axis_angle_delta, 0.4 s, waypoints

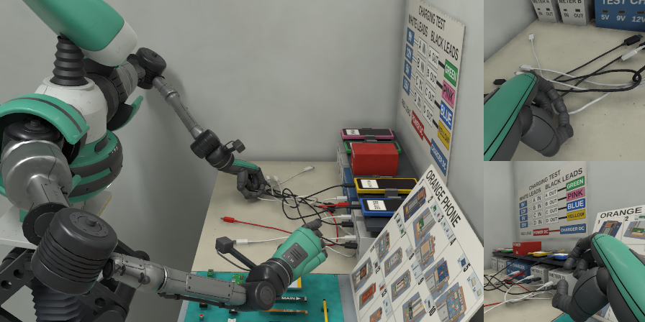R 535 -112 123, 14 90 -41, 70 20 69, 6, tips 17 31 106, 18 62 108, 6 43 74, -10 40 66, -21 39 60. L 416 330 6, 30 -21 -93, -61 -79 -2, 0, tips 18 -42 105, 19 -55 107, 7 -44 65, -10 -42 58, -22 -41 52. Base. Camera 503 -1185 714, -8 93 -36, 100 8 -2

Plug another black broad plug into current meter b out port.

right gripper: 0.7; index: 0.0 0.0 0.0; middle: 0.0 0.0 0.1; ring: 0.0 -0.1 0.0; little: 0.0 0.0 0.0
left position: -0.3 0.2 0.1; rotation: -0.30 0.15 0.94 4.8; thumb: -0.1 -0.2 -0.1; index: 0.0 0.2 -0.1; middle: 0.0 0.0 -0.1; ring: 0.0 0.0 0.0; little: 0.0 0.0 0.0
base: 0.0 0.0 0.0
